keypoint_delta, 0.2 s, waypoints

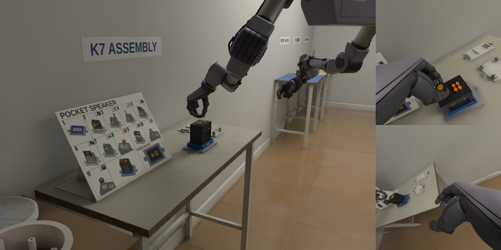R 520 297 1672, -43 41 -80, -66 46 59, 43, tips 15 18 124, 23 76 126, 5 76 125, -11 40 66, -27 37 59. L 50 329 1346, 8 99 15, 88 0 -48, 19, tips 15 -28 124, 22 -63 126, 5 -62 125, -12 -43 56, -28 -40 50. Base. Camera 491, 0 27 96, 100 0 0

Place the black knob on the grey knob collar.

R500500500503498497497502503t500500500i500500500m500500500r500500500l500500500 L500509500488499507514499493t502482495i499511496m500506498r500500500l500500500 B500500500
